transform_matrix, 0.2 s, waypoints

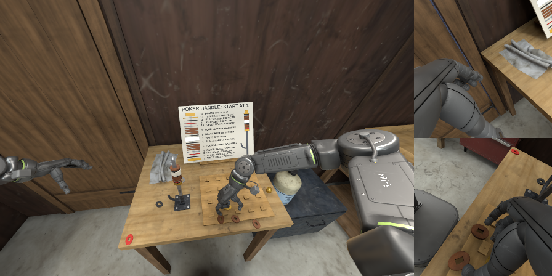R 355 -155 64, -35 -18 -92, 4 98 -21, 42, tips 13 2 99, 13 77 100, 6 36 62, -8 34 56, -18 33 50. L 521 370 202, -9 -33 -94, -97 26 0, 81, tips 13 10 103, 18 -89 104, 3 -90 105, -11 -90 102, -24 -88 86. Base. Camera 138 -17 621, 76 -16 -62, -21 -98 0
right matrix: -0.937 0.037 -0.348 0.355 0.105 0.978 -0.180 -0.155 0.334 -0.206 -0.920 0.064; gripper: 0.042; thumb: 0.013 0.002 0.099; index: 0.013 0.077 0.100; middle: 0.006 0.036 0.062; ring: -0.008 0.034 0.056; little: -0.018 0.033 0.050
left matrix: -0.241 -0.966 -0.089 0.521 -0.910 0.257 -0.327 0.370 0.339 0.002 -0.941 0.202; gripper: 0.081; thumb: 0.013 0.010 0.103; index: 0.018 -0.089 0.104; middle: 0.003 -0.090 0.105; ring: -0.011 -0.090 0.102; little: -0.024 -0.088 0.086
base: 0.000 0.000 0.000

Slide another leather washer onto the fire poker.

right matrix: -0.938 0.032 -0.345 0.354 0.100 0.978 -0.181 -0.156 0.332 -0.204 -0.921 0.059; index: 0.013 0.076 0.099; ring: -0.008 0.034 0.055; little: -0.018 0.032 0.050
left matrix: -0.241 -0.966 -0.089 0.521 -0.909 0.257 -0.327 0.370 0.339 0.002 -0.941 0.202
